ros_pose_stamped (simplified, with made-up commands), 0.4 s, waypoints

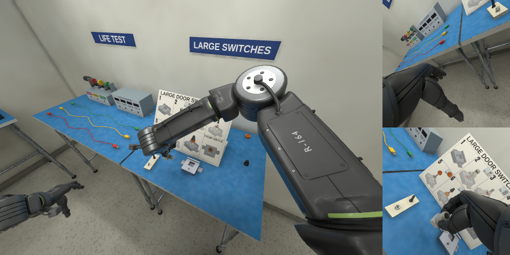R 512 23 123, 0 0 -100, 95 -31 0, 13, tips 13 25 104, 19 52 105, 5 51 105, -9 36 47, -18 35 43. L 417 387 35, 0 0 -100, -100 0 0, 81, tips 13 10 103, 18 -89 104, 3 -90 105, -11 -90 102, -24 -88 86. Base. Head -10 40. Camera 150 -26 565, 75 -13 -65, -17 -98 -1
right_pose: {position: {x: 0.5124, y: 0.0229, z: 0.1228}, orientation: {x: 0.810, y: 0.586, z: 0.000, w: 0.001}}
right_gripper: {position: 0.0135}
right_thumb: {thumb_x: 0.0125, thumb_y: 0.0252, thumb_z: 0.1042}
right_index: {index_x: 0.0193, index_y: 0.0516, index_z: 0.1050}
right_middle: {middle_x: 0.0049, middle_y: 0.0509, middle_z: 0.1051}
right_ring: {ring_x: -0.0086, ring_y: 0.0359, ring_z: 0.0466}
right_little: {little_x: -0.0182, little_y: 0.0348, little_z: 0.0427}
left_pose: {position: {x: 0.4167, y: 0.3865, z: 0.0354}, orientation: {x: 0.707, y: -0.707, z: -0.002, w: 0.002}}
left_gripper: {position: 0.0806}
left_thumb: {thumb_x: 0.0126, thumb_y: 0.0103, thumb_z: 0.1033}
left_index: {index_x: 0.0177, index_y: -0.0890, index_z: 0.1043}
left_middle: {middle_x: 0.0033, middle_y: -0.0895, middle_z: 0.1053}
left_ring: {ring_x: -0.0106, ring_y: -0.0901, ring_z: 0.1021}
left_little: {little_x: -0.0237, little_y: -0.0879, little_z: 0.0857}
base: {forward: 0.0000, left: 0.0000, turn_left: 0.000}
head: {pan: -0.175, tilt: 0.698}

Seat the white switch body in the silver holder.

right_pose: {position: {x: 0.5125, y: 0.0238, z: 0.0955}, orientation: {x: 0.810, y: 0.586, z: -0.003, w: 0.009}}
right_gripper: {position: 0.0002}
right_thumb: {thumb_x: 0.0130, thumb_y: 0.0397, thumb_z: 0.0996}
right_index: {index_x: 0.0190, index_y: 0.0441, index_z: 0.1024}
right_middle: {middle_x: 0.0047, middle_y: 0.0434, middle_z: 0.1018}
right_ring: {ring_x: -0.0089, ring_y: 0.0353, ring_z: 0.0471}
right_little: {little_x: -0.0179, little_y: 0.0348, little_z: 0.0427}
left_pose: {position: {x: 0.4168, y: 0.3864, z: 0.0352}, orientation: {x: 0.707, y: -0.707, z: -0.002, w: 0.002}}
head: {pan: -0.174, tilt: 0.698}
